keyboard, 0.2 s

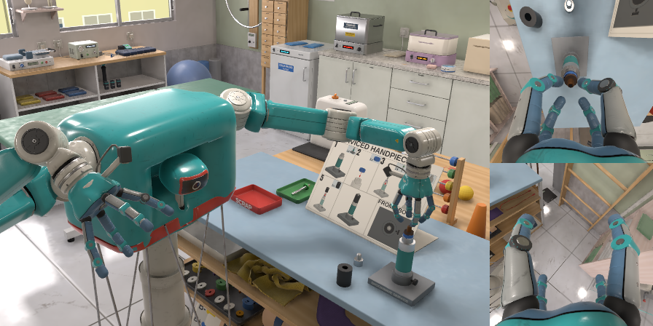R -173 423 684, 71 64 -29, -59 31 -74, 126, tips 0 -73 123, 72 0 123, 0 72 123, -72 0 123. L 439 649 1157, 0 100 0, 8 0 100, 31, tips 0 22 123, 25 0 124, 0 -22 123, -25 0 123. Base. Camera 869, 0 39 92, 100 0 0

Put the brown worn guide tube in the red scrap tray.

L> f16 x5 thumb 0 -4 0 index -3 0 0 middle 0 4 0 ring 4 0 0
